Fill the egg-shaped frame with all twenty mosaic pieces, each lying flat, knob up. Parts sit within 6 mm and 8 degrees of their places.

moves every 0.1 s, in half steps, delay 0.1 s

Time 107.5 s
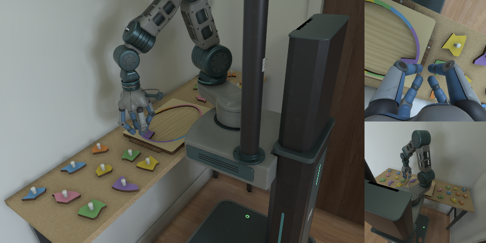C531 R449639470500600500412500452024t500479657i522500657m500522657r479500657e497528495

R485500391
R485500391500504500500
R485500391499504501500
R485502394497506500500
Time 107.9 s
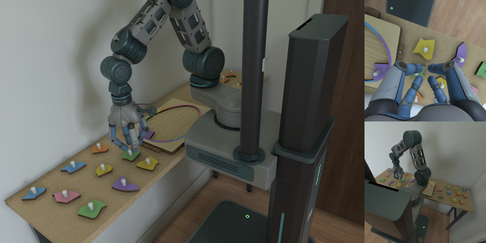C531 R446639447500600501411501455024t500479657i522500657m500522657r479500657e488530482

R486512404
R488522417500504500500
R492526442
R495524465e485520475
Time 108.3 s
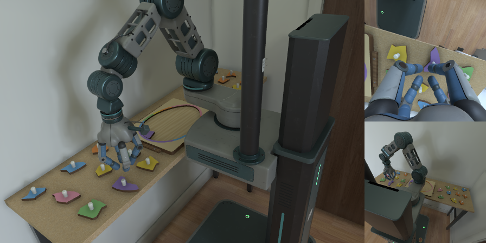C531 R443642427500600501409501458024t500479657i522500657m500522657r479500657e481534469

R498518484
R500510497
R500504500
hold
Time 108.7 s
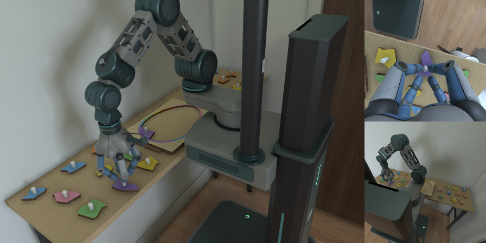C531 R443645424500600501409500458024t500479657i522500657m500522657r479500657e480537468

hold
hold
R499514501
R497528503
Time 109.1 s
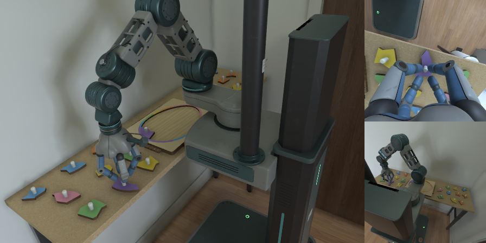C531 R443646424500600500409500458024t500479657i522500657m500522657r479500657e480537467

R496530502
R499522501t500504500i496500500m500495500r504500500
R500514500
R500508500t500505500i496500500r504500500
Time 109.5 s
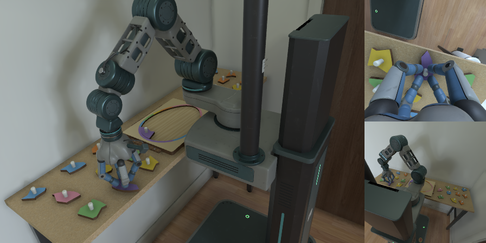C531 R442651424500600501409500458018t500481657i520500657m500519657r481500657e478539465

R500504500t500505500i496500500m500495500r504500500
Rt500505500i496500500m500495500r504500500
Rt500505500i496500500m500495500r504500500
Rt500499500i495500500m500500499r505500500
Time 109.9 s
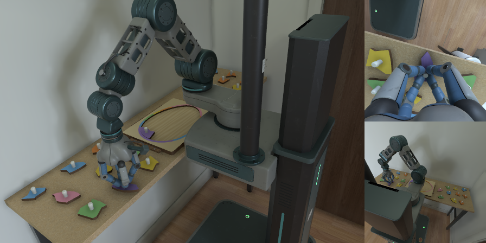C531 R442652424500600500409500458010t500486658i516500658m500515658r486500658e478539465

R500500500t500502499i498500499m500497498r502500499
Rt500505497i494500497m500492496r506500497
R500498500t500509496i490500494m500487494r510500494
R500484500t500509496i488500494m500487494r511500494
R501468501i489500494r511500494
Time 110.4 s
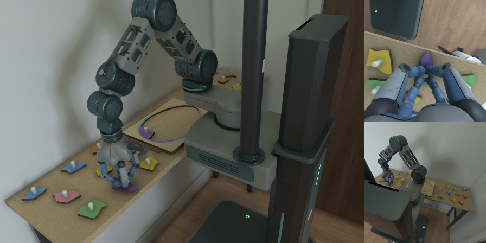C531 R442651424500600501409500458008t500487657i514500657m500514657r487500657e478539466

R506458511
R511454527
R521456553
R530462576500498500500
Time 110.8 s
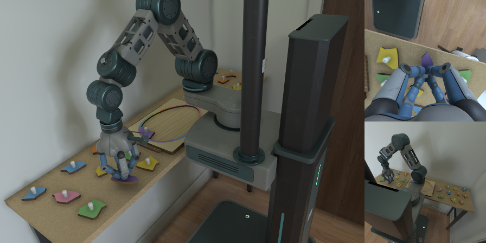C531 R444643428500600500409500458008t500487657i514500657m500514657r487500657e484534473

R540474597500496500500
R545488609
R546496614501498499500
R546500614501496499500
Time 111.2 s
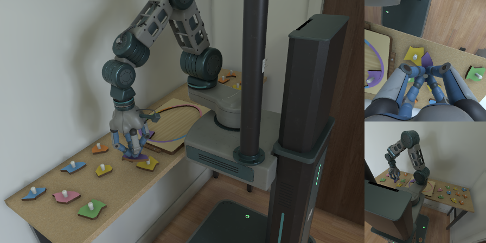C531 R453638449499600500410499457008t500487657i514500657m500514657r487500657e496528490

R546500614
R546500611501496499500
R542508601
R536516587
